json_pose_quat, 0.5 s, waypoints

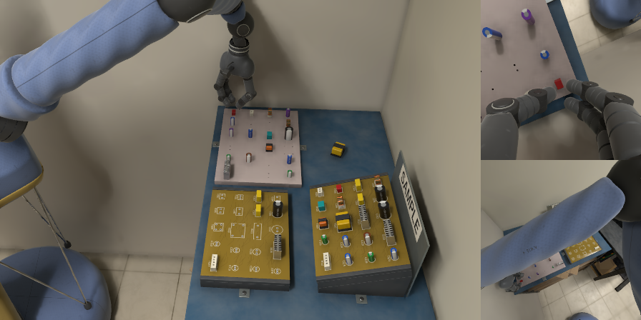R 717 -404 46, -5 5 -100, -23 97 6, 13, tips 0 -18 177, 15 17 178, -15 16 178. Base. Camera -195 -1270 928, 55 50 -67, 68 -73 0
{"arm": {"position": [0.717, -0.404, 0.046], "rotation": [0.020, 0.114, -0.993, -0.029], "gripper": 0.013, "thumb": [0.000, -0.018, 0.177], "index": [0.015, 0.017, 0.178], "middle": [-0.015, 0.016, 0.178]}, "base": [0.000, 0.000, 0.000]}

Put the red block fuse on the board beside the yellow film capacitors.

{"arm": {"position": [0.717, -0.406, 0.022], "rotation": [0.019, 0.115, -0.993, -0.026], "thumb": [0.000, -0.019, 0.176], "index": [0.015, 0.018, 0.178]}}
